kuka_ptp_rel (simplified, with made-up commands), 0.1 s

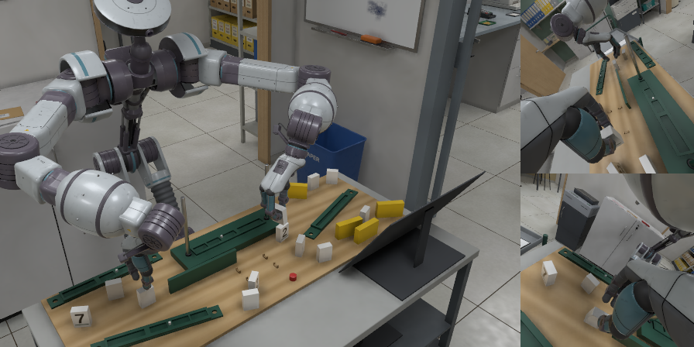R joints 116 42 -98 73 112 -113 -147, 724 -331 105, 0 0 -100, -100 -1 0, 26, tips 22 35 153, 30 81 154, 6 82 154. L joints 112 39 -83 90 100 -68 -28, 770 81 174, -2 12 -99, -23 97 12, 14, tips 21 -40 153, 29 -75 155, 5 -75 154. Torso joints 454. Base. Camera 1683 -665 988, -69 52 -51, 60 80 0

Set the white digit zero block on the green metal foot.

R: GRIP(26.5)
L: PTP_REL {A1 0.92, A2 0.07, A3 -1.29, A4 3.69, A5 -5.36, A6 1.30, A7 11.29}
L: GRIP(0.5)
